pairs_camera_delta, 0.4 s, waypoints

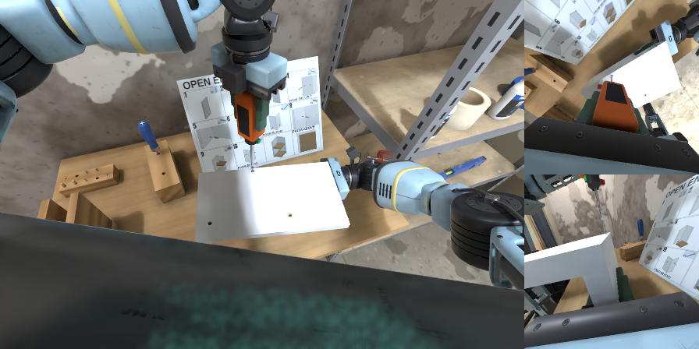R 95 19 638, -99 7 -9, -11 -80 59, 18. L -22 -106 443, -1 60 80, 79 50 -36, 42. Base. Head 9 53. Camera 627, 0 -60 -80

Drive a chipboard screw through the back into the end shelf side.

R: position x=+0 y=+3 z=+1 rotation rx=-1.0 ry=-0.3 rz=+0.4 grip=-18 | L: position x=+1 y=+8 z=+12 rotation rx=+0.1 ry=+0.8 rz=-0.1 grip=-10
